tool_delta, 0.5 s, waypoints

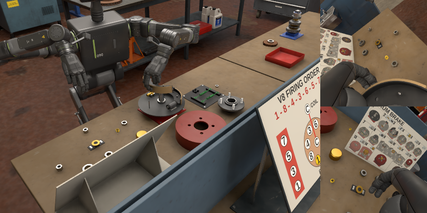R -340 597 994, 0 100 0, 54 0 -84, 43, tips 15 17 125, 23 76 125, 7 76 125, -10 41 66, -21 39 60. L -49 658 1089, 0 100 1, 65 -1 76, 32, tips 15 -23 124, 24 -70 125, 6 -70 125, -10 -43 56, -22 -42 51. Base. Camera 1639, -1 58 81, 100 3 0

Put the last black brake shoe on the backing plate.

R500500500500500500499t500500500i500500500r500500500l500500500 L500465557501499513485t503472491i498516496m500514495r500500500l500500500 B500500500
